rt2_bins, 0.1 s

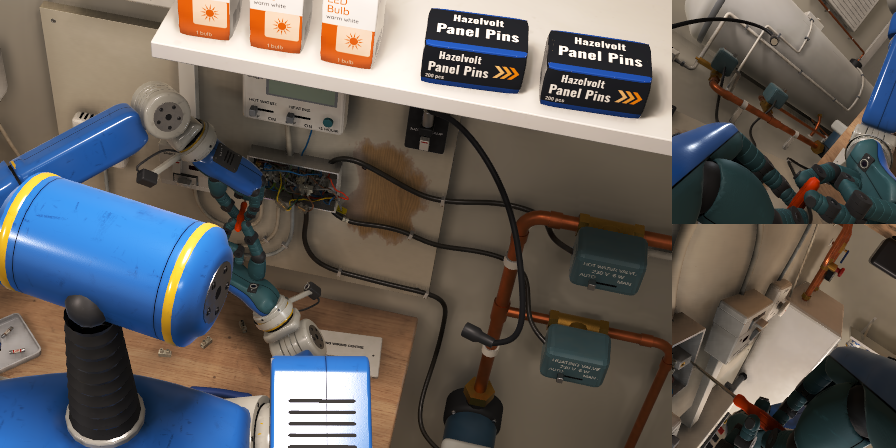R 586 -73 289, 21 1 98, 17 98 -4, 0, tips 15 38 124, 16 58 125, 7 44 64. L 608 -73 301, 17 -7 -98, 17 98 -4, 0, tips 16 -36 124, 16 -56 125, 7 -45 63. Camera -590 -215 1515, 70 0 -71, 6 -100 6

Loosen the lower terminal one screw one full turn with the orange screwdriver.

0 128 127 129 128 128 128 253 128 128 128 128 128 128 128 128 128 128 127 129 128 128 128 255 128 128 128 128 128 128 128 128 128
